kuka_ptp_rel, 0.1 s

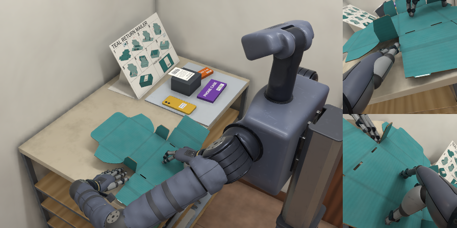R joints -4 8 -58 115 -43 -72 54, 379 33 828, 32 2 -95, 94 8 32, 96, tips 15 -13 123, 24 106 124, 8 108 126, -10 40 66, -21 39 60. L joints 44 54 -67 73 123 -54 -83, 505 268 798, -2 -20 -98, -27 94 -19, 28, tips 55 -104 74, 26 -141 100, 4 -154 102, -17 -143 101, -39 -121 88. Torso joints 741. Base. Camera -254 873 1980, 48 -61 -64, -78 -62 0

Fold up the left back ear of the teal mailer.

R: PTP_REL {A1 2.11, A2 -1.87, A3 1.83, A4 0.28, A5 6.44, A6 -5.18, A7 -3.75}
R: SET_middle({middle_x -1.2, middle_y -0.2, middle_z 0.4})
L: PTP_REL {A1 0.24, A2 -0.11, A3 -0.04, A4 0.17, A5 -0.21, A6 -0.01, A7 0.48}
L: GRIP(28.4)
SET_torso({t1 -1.9})
